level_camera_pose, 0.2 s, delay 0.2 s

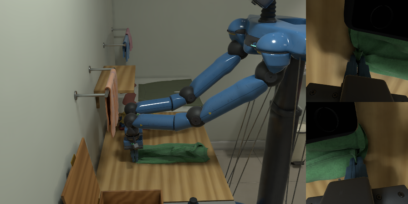R -104 884 1496, 7 100 -6, -100 7 -4, 3. L -100 883 1380, 5 100 5, 100 -5 4, 7. Base. Camera 901, 0 38 92, 100 1 0
R474721624507600494400507496003 L475721595505600505600495504007 B500500500

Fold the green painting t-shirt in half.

R479717625497600494400496497001 L480717595495600505600505504007
